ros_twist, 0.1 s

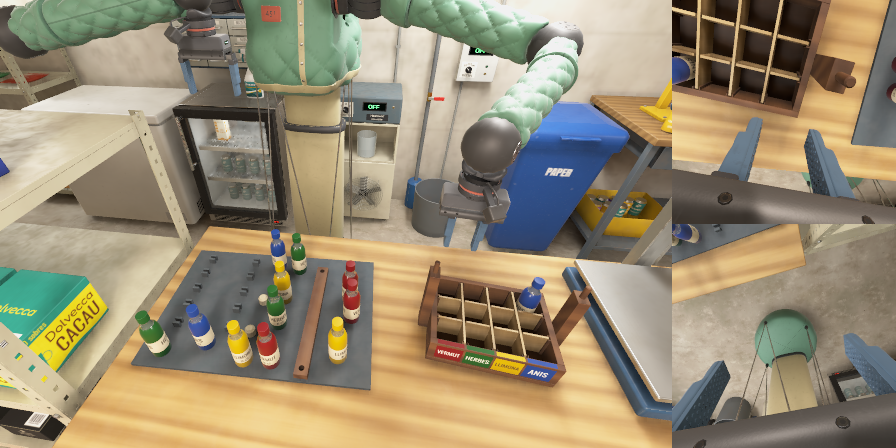R 488 -95 398, 0 0 -100, 0 -100 0, 110. L 749 518 203, 0 0 -100, -8 -100 0, 42. Base. Camera 1276 359 643, -77 -14 -62, -18 98 -1

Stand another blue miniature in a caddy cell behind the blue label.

right_twist: {linear: {x: -0.003, y: 0.001, z: 0.001}, angular: {x: 0.00, y: 0.00, z: 0.00}}
right_gripper: {position: 0.110}
left_twist: {linear: {x: -0.028, y: -0.242, z: -0.006}, angular: {x: 0.00, y: 0.00, z: 0.00}}
left_gripper: {position: 0.042}
cmd_vel: {linear: {x: 0.000, y: 0.000}, angular: {z: 0.00}}
